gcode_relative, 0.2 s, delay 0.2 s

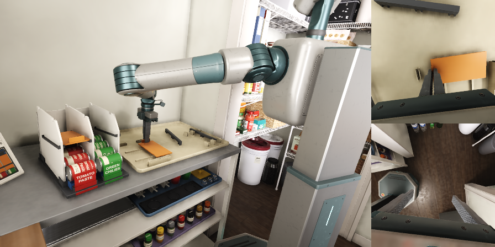R 278 -497 143, 0 0 -100, 0 -100 0, 128. L 508 499 36, 1 0 -100, -95 -32 0, 5. Base. Camera -527 752 467, 87 -40 -29, -39 -92 10

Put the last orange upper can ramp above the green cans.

T2 G91 G1 X-2.1 Y-0.7 Z41.3 A-0.9 B0.1 C-9.2 S0.1
